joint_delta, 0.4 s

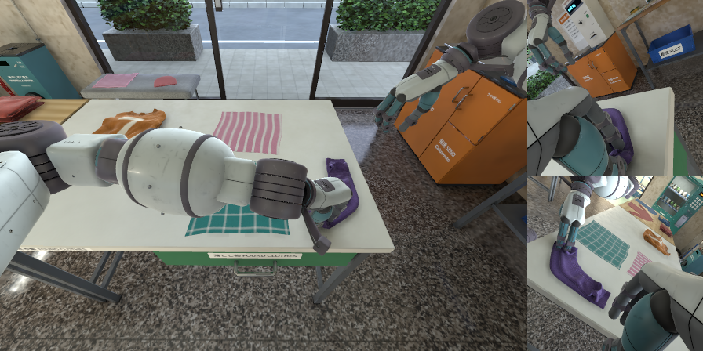R joints 126 63 -90 84 126 -80 -73, 742 -377 937, 0 1 -100, -3 100 1, 31, tips 21 32 153, 30 83 155, 6 84 154. L joints 110 29 -93 133 37 -63 58, 510 -154 824, 9 -12 -99, -58 80 -15, 9, tips 21 -41 154, 30 -70 155, 6 -70 155. Torso joints 328. Base. Head 0 48. Camera 244 0 1276, 67 0 -74, 0 -100 0

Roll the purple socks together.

R500499500499500500499499t500500500i500500500m500500499 L497497499494497502499491t500492500i500509499m500507499 B500500500
